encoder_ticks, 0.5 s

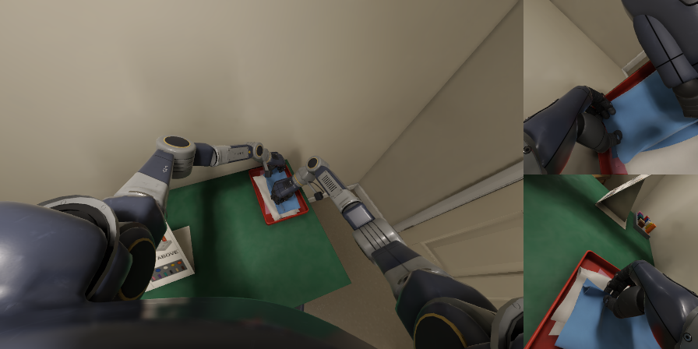R joints 8 42 -53 44 77 -79 -100, 452 4 38, -5 9 -99, -44 89 10, 0, tips 16 43 122, 21 57 125, 4 54 124, -13 51 122, -28 54 109. L joints 15 64 -111 41 -65 24 131, 611 52 35, 8 5 -100, -54 84 0, 30, tips 15 -25 124, 21 -70 125, 4 -69 125, -12 -70 122, -27 -72 109. Torso joints 688. Base. Head 12 56. Camera 104 15 757, 54 12 -83, 21 -98 0
2134,2522,1450,2543,2923,1150,912,0,16,43,122,21,57,125,4,54,124,-13,51,122,-28,54,109,2215,2780,782,2516,1313,2318,3534,30,15,-25,124,21,-70,125,4,-69,125,-12,-70,122,-27,-72,109,688,0,0,2048,2185,2685

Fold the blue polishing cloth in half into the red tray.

2126,2528,1453,2534,2927,1152,910,0,16,48,121,20,53,124,4,53,124,-13,52,122,-28,54,109,2199,2779,791,2499,1318,2322,3530,30,15,-24,124,21,-70,125,4,-70,125,-12,-70,122,-27,-72,109,688,0,0,2048,2185,2685
